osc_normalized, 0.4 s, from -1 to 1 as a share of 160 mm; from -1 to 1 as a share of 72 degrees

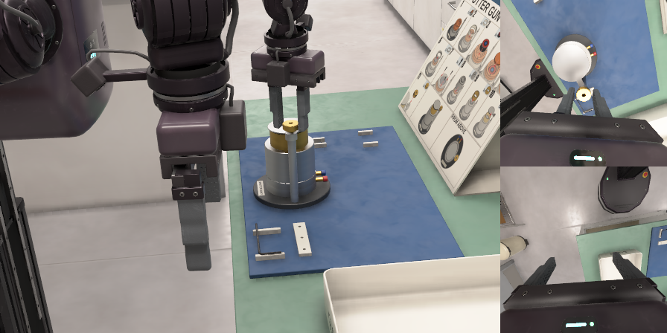R 336 -466 314, 0 0 -100, 0 100 0, 110. L 415 95 171, 0 0 -100, 90 -44 0, 34. Base. Camera 426 -1080 672, -6 89 -44, 100 4 -7

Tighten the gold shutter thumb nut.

[0.000, 0.000, 0.000, 0.000, 0.000, 0.000, -1.00, -0.001, -0.003, -0.003, 0.001, 0.001, 0.710, 0.38, 0.000, 0.000, 0.000]
